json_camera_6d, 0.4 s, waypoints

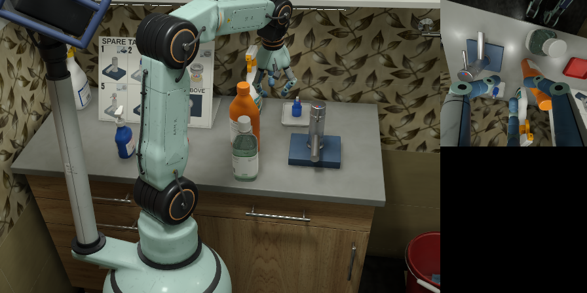R 150 -165 1429, 7 71 70, -88 -29 37, 44, tips 0 -34 145, 24 14 145, -24 14 145. Camera 1069, -6 -77 -64
{"arm": {"position": [0.150, -0.165, 1.429], "rotation": [-0.465, 0.647, -0.604, -0.883, -0.286, 0.373], "gripper": 0.044, "thumb": [0.000, -0.034, 0.145], "index": [0.024, 0.014, 0.145], "middle": [-0.024, 0.014, 0.145]}}

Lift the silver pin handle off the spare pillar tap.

{"arm": {"position": [0.271, -0.137, 1.479], "rotation": [-0.572, 0.641, -0.512, -0.814, -0.368, 0.448], "gripper": 0.056, "thumb": [0.000, -0.036, 0.146], "index": [0.031, 0.018, 0.146], "middle": [-0.032, 0.018, 0.146]}}
